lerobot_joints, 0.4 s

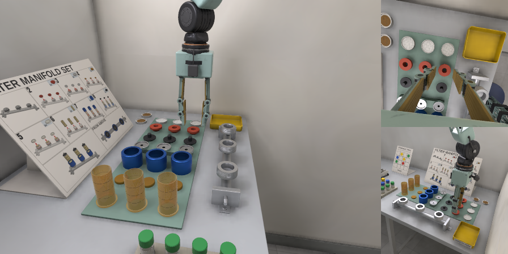R joints 37 48 99 0 33 52, 677 -484 67, 0 0 -100, -100 -1 0, 60. Torso joints 147. Camera 581 267 389, 13 -90 -43, -99 -15 2
{"j1.pos": 36.8, "j2.pos": 48.1, "j3.pos": 98.9, "j4.pos": 0.3, "j5.pos": 32.8, "j6.pos": 52.4, "grip.pos": 34, "t1.pos": 147.1}

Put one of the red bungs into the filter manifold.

{"j1.pos": 36.8, "j2.pos": 49.5, "j3.pos": 99.1, "j4.pos": 0.3, "j5.pos": 31.2, "j6.pos": 52.4, "grip.pos": 34, "t1.pos": 147.0}
